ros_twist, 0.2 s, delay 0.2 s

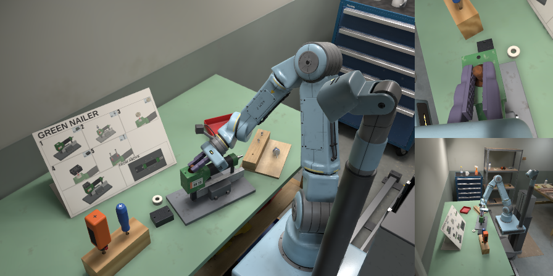R 436 102 173, 29 85 -45, 94 -33 -1, 11. Base. Camera -189 726 1016, 52 -57 -64, -74 -67 0

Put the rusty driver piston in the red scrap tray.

twist: {linear: {x: -0.002, y: -0.003, z: 0.033}, angular: {x: 0.00, y: 0.00, z: 0.00}}
gripper: {position: 0.000}
cmd_vel: {linear: {x: 0.000, y: 0.000}, angular: {z: 0.00}}
